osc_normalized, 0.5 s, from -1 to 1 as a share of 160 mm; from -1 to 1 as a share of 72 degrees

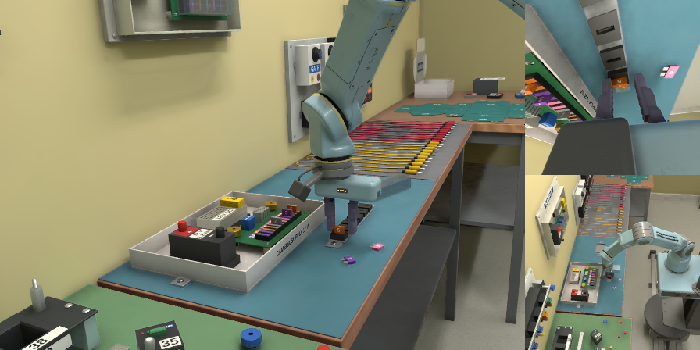R 509 105 25, 0 0 -100, -100 4 0, 28. Base. Camera 230 855 342, 47 -84 -27, -88 -47 -6

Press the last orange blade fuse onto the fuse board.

[0.002, 0.000, -0.007, 0.000, -0.001, -0.002, 1.00, 0.000, 0.000, 0.000]
